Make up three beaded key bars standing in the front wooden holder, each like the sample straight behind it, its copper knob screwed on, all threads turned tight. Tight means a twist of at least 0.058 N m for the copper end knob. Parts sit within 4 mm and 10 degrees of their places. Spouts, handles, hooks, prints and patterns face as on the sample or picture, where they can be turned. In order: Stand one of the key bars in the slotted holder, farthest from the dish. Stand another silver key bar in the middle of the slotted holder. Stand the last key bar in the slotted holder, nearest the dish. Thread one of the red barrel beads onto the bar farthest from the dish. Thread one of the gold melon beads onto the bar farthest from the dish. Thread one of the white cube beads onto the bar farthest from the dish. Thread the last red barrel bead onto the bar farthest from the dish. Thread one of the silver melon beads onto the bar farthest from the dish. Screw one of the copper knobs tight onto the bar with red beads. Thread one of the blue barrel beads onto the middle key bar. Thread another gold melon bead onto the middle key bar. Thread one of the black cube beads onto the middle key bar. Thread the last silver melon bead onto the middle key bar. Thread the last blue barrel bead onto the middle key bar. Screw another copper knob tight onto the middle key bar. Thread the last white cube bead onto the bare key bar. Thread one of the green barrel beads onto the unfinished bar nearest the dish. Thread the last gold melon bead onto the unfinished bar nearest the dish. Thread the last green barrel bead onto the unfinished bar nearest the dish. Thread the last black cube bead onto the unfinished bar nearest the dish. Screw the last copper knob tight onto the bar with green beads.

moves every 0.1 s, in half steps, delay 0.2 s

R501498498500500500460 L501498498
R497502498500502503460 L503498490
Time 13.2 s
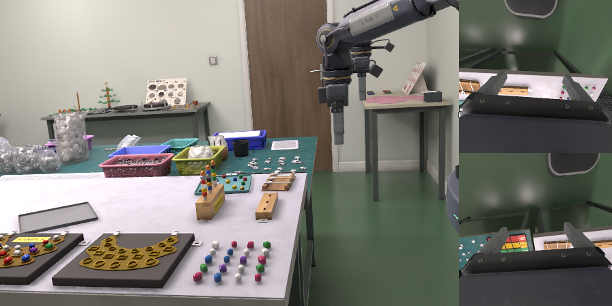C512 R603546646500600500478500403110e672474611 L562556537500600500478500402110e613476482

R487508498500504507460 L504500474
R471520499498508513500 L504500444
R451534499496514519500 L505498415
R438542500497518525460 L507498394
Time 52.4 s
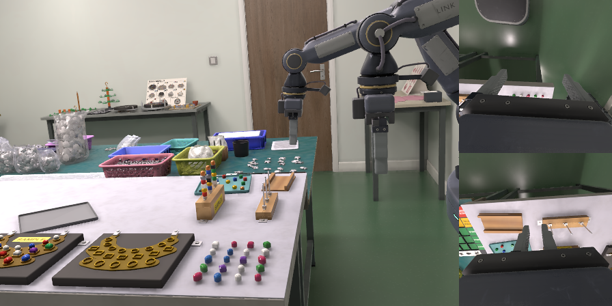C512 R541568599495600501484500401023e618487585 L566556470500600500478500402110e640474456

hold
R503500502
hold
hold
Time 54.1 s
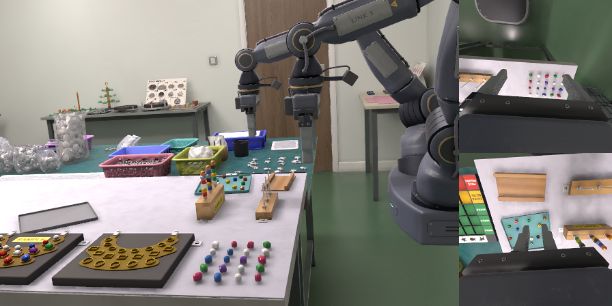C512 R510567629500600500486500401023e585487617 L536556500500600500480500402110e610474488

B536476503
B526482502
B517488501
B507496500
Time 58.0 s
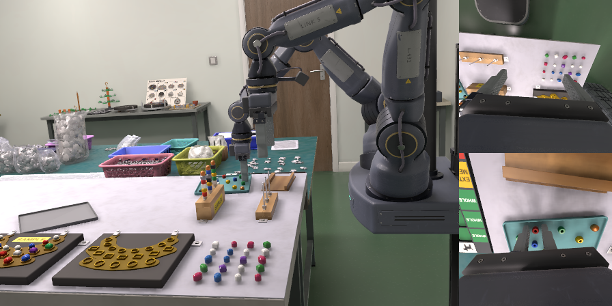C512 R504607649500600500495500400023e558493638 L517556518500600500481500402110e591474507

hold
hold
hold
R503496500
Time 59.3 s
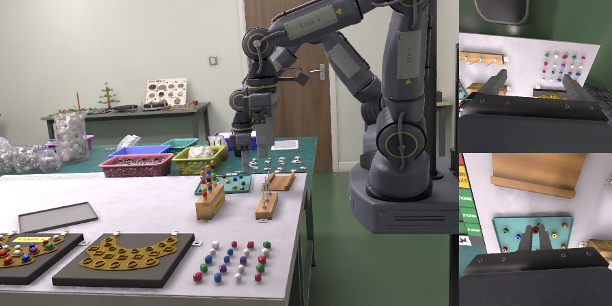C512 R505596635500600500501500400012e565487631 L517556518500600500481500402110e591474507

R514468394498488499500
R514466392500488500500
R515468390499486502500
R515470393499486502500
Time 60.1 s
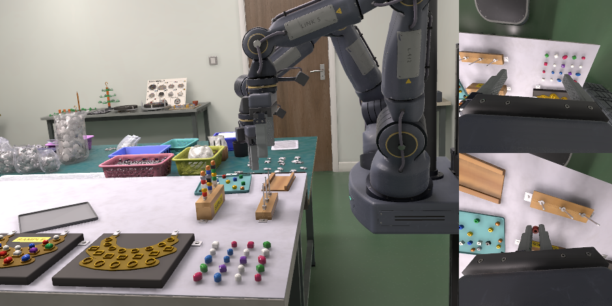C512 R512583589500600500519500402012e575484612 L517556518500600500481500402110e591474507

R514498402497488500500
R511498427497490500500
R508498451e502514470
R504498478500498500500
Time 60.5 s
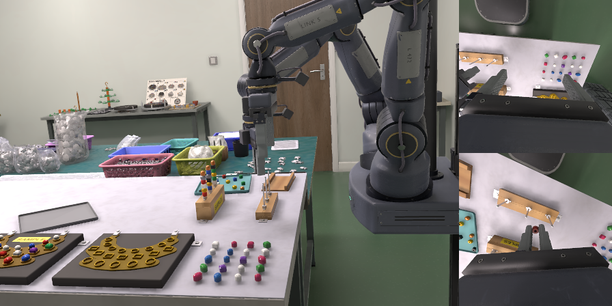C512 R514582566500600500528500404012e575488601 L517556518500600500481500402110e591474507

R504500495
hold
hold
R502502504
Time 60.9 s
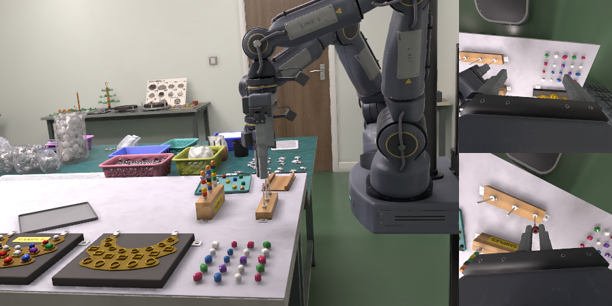C512 R515582560500600500530500405012e575490597 L517556518500600500481500402110e591474507

R502506504
R502510504
R503514502
R502518501
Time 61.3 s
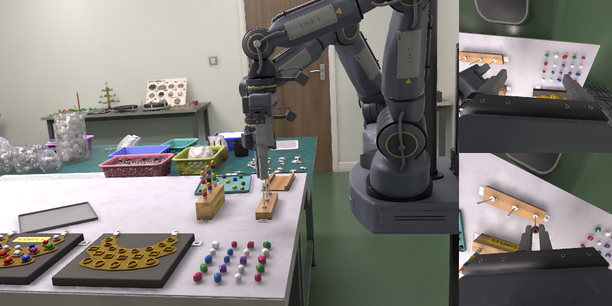C512 R515583560500600500530500405012e575490597 L517556518500600500481500402110e591474507

R502522501
R503532502
R503544502
R502550501
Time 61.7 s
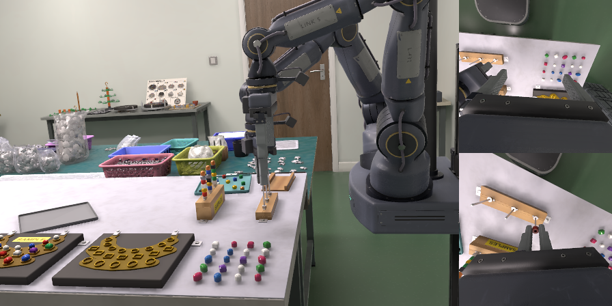C512 R515587560500600500530500405012e574491596 L517556518500600500481500402110e591474507

R502548501
R502538501
R502524501
hold
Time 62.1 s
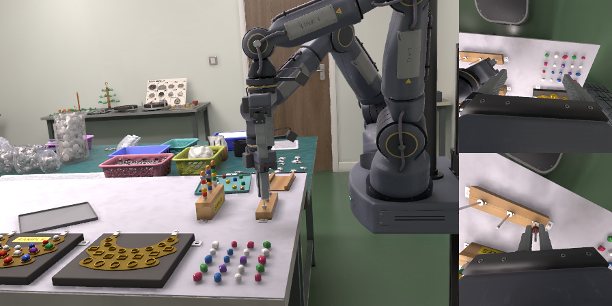C512 R515597560501600500530500405012e571495594 L517556518500600500481500402110e591474507

R503502502
hold
hold
R502498501499500502510
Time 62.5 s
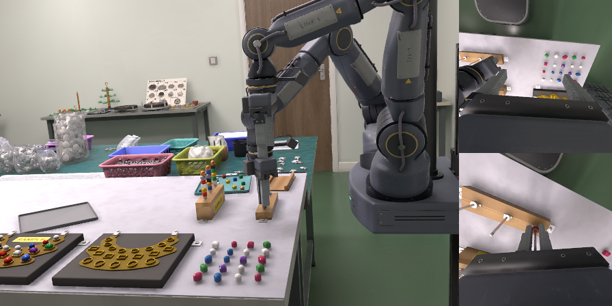C512 R515601560500600500530500405012e570497593 L517556518500600500481500402110e591474507

hold
R502498501500500500500
hold
hold
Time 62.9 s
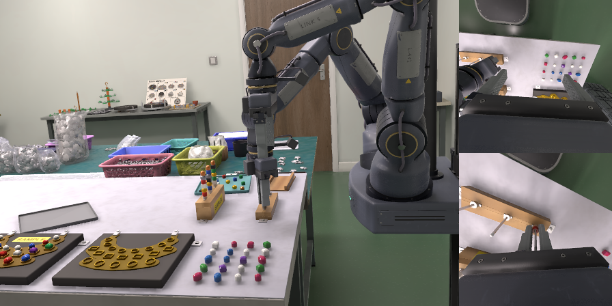C512 R515601560500600500530500405012e570496593 L517556518500600500481500402110e591474507

hold
R503496502
R502482501
R502462501
R501436506
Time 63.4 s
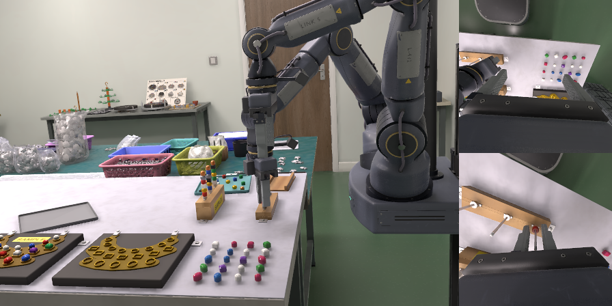C512 R515601560500600500530500405022e570496593 L517556518500600500481500402110e591474507

R498418513
R493428537
R484452563500502500500
R476480589500504500500
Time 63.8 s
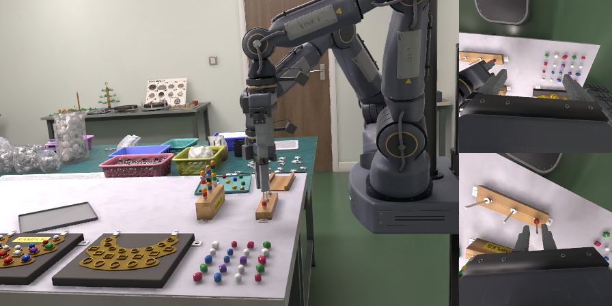C512 R515588561500600500530500405022e573491597 L517556518500600500481500402110e591474507

R474502602500504500500e488490543
R473518606500504500500
R470528607
R471536605500504500500
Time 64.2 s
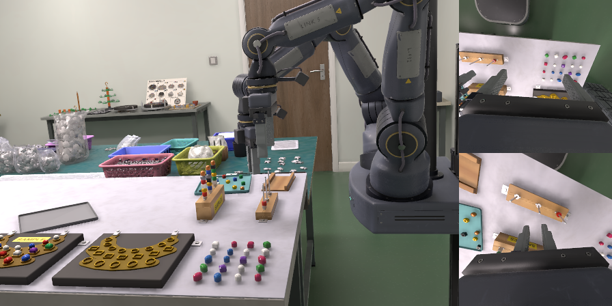C512 R510583578500600500528500404022e573487607 L517556518500600500481500402110e591474507

R472540603
R472540603500504500500
R472540603
R474538597502504501500
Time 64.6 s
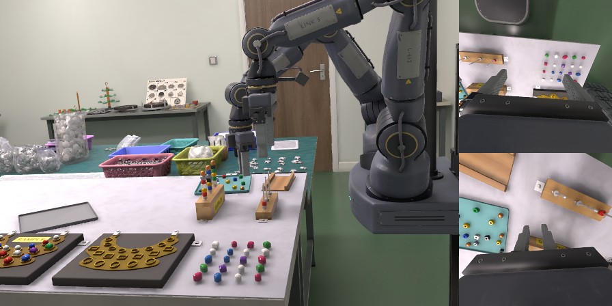C512 R503590600500600500526500403022e566488616 L517556518500600500481500402110e591474507

R475536593
R480528572
R489518546500502500500
R498506520
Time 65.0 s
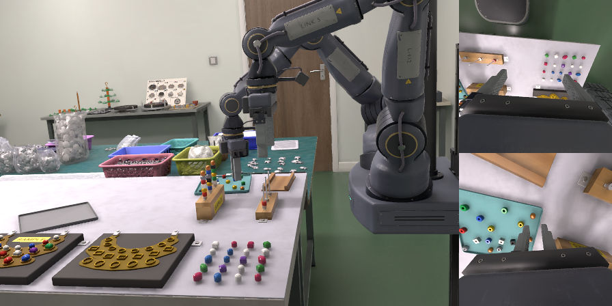C512 R497599621500600500523500403022e559493626 L517556518500600500481500402110e591474507

hold
hold
hold
R502504501
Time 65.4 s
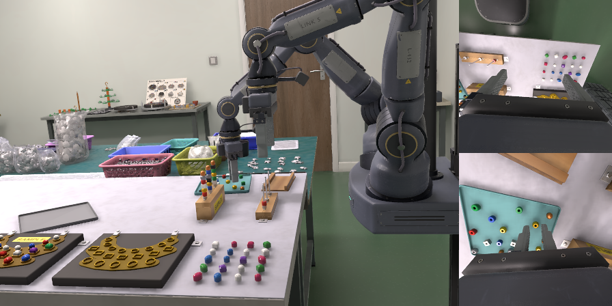C512 R495601627500600500522500403022e557495629 L517556518500600500481500402110e592474507

R502510501
R502520501
R502526501
R502522501
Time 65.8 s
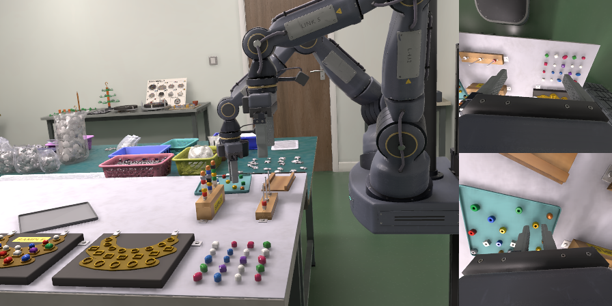C512 R495602627500600500522500402022e556495629 L517556518500600500481500402110e591474507

R503514500
R503506500
hold
hold
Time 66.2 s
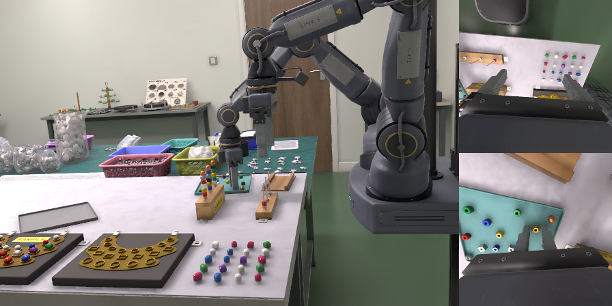C512 R495607627500600500522500402022e554497629 L517556518500600500481500402110e591474507

R502498501500500500478
hold
hold
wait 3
R502492501e503496492
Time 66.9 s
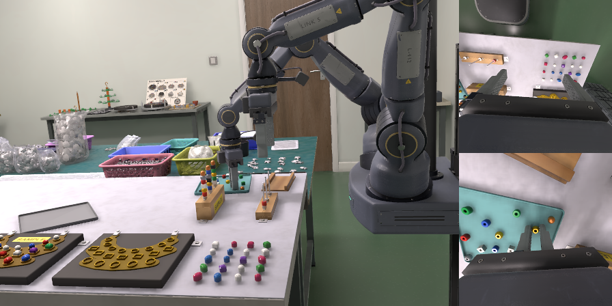C512 R495607627501600500522500402015e554497629 L517556518500600500481500402110e591474507

R502478501
R505466494
R508458481
R514456461500498500500
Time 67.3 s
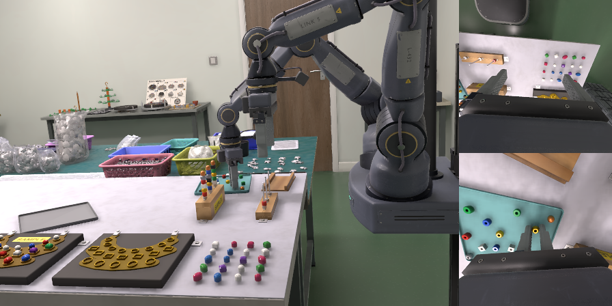C512 R495605627500600500522500402014e555496628 L517556518500600500481500402110e591474507

R522460435500496500500
R526464415
R528464409500498500500
R531462406500496500500
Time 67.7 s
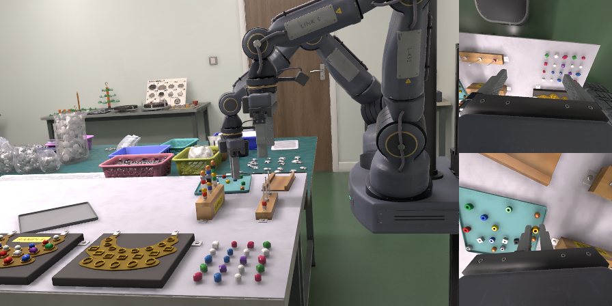C512 R497597619500600500524500403014e560492624 L517556518500600500481500402110e591474507

R531462406
R531462406500496500500
R531464406
R531470406497496500500
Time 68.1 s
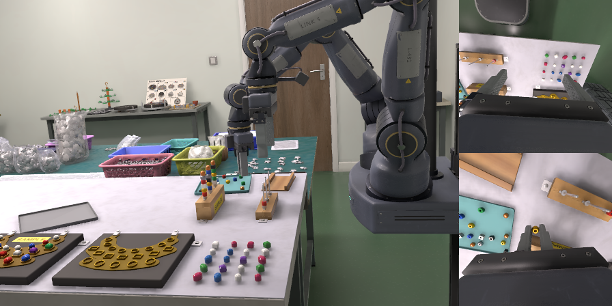C512 R504589599500600501526501403014e567488615 L517556518500600500481500402110e591474507

R530476403e524504453
R529484405500498500500e519510450
R531494406500496500500e513514451
R526498423
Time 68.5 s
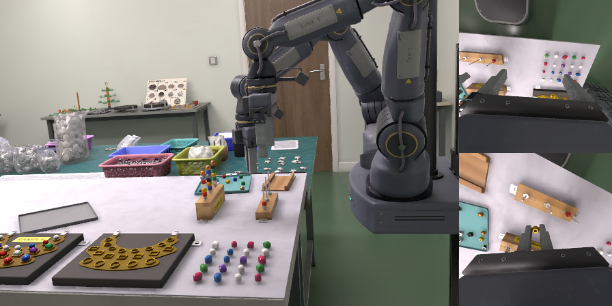C512 R510583578500600500528500404014e573487607 L517556518500600500481500402110e591474507

R519498450500498500500
R511498471
hold
hold
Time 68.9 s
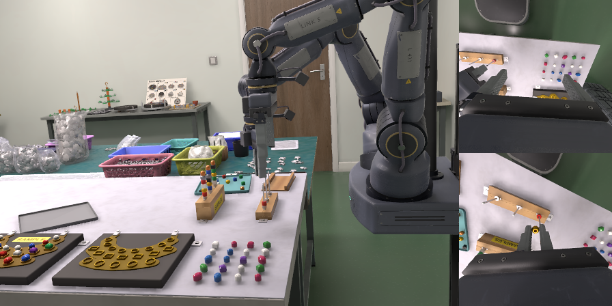C512 R515582561500600500530500405014e576490598 L517556518500600500481500402110e591474507

hold
hold
R502504501
R502508501
R503514502
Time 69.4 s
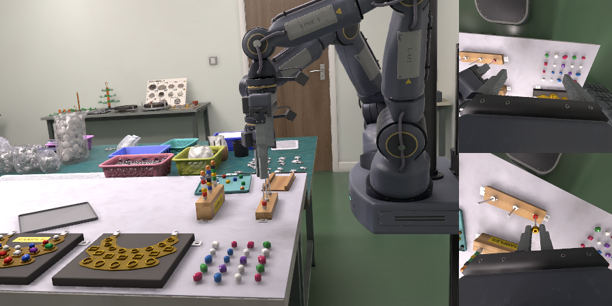C512 R515582560500600500530500405014e576490597 L517556518500600500481500402110e591474507

R503516502
R502522501
R502530501
R503544502
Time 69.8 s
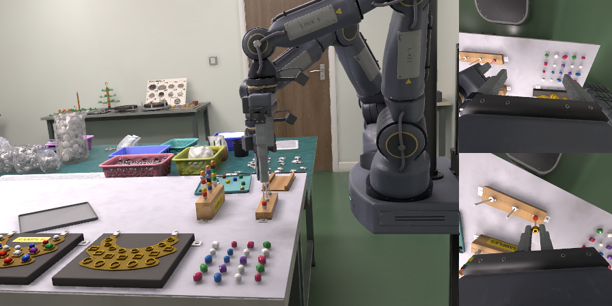C512 R515585560500600500530500405014e575491597 L517556518500600500481500402110e591474507

R502550501
R502542501
R502526501
R503512502
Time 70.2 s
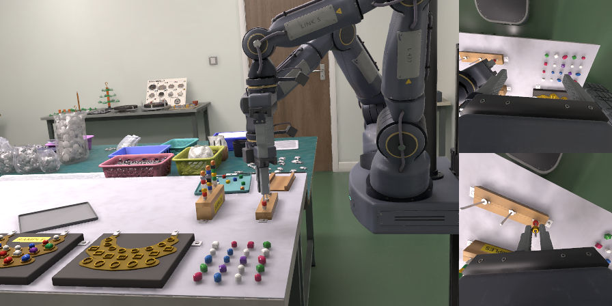C512 R515594560500600501530500405014e572494595 L517556518500600500481500402110e591474507

hold
hold
R502498501500500500510
R502498501500500500508
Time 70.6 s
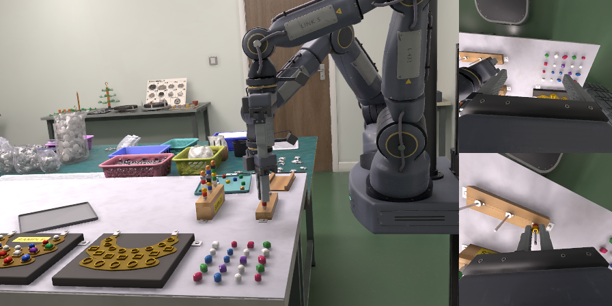C512 R515598560500600500530500405014e571495594 L517556518500600500481500402110e591474507

hold
hold
R502496501
R502484501
